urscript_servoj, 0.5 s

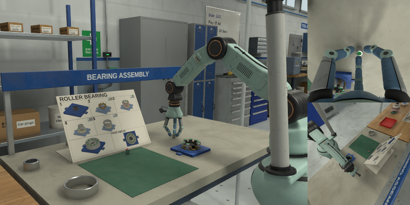R joints 2 43 82 0 50 111, 573 -23 909, -1 0 -100, -41 -91 0, 26, tips 0 -21 147, 20 11 147, -17 9 147. Torso joints 294. Base. Camera -411 1052 1327, 72 -67 -17, -68 -73 1
servoj([0.0398, 0.7440, 1.4240, 0.0085, 0.8659, 1.9431])
rq_move(209)
set_thumb([0.000, -0.021, 0.147])
set_index([0.020, 0.011, 0.147])
set_middle([-0.017, 0.009, 0.147])
set_torso([0.294])
set_base([0.000, 0.000, 0.0000])

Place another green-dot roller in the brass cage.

servoj([0.0399, 0.7429, 1.4238, 0.0089, 0.8669, 1.9426])
rq_move(255)
set_thumb([0.000, -0.012, 0.147])
set_index([0.013, 0.007, 0.147])
set_middle([-0.009, 0.005, 0.147])
